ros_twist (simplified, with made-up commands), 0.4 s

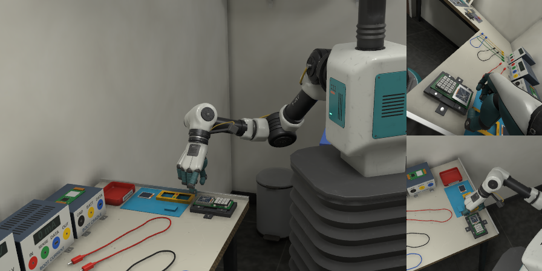R 396 -217 913, 0 0 -100, 52 86 0, 29, tips 16 16 107, 16 77 107, 6 43 74, -10 40 66, -21 39 59. Base. Camera 588 1026 1545, -16 -93 -34, -98 19 -5

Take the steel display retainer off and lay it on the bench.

twist: {linear: {x: -0.034, y: 0.034, z: -0.017}, angular: {x: 0.00, y: 0.00, z: 0.00}}
gripper: {position: 0.029}
thumb: {thumb_x: 0.000, thumb_y: 0.000, thumb_z: 0.000}
index: {index_x: 0.000, index_y: 0.000, index_z: 0.000}
middle: {middle_x: 0.000, middle_y: 0.000, middle_z: 0.000}
ring: {ring_x: 0.000, ring_y: 0.000, ring_z: 0.000}
little: {little_x: 0.000, little_y: 0.000, little_z: 0.000}
cmd_vel: {linear: {x: 0.000, y: 0.000}, angular: {z: 0.000}}
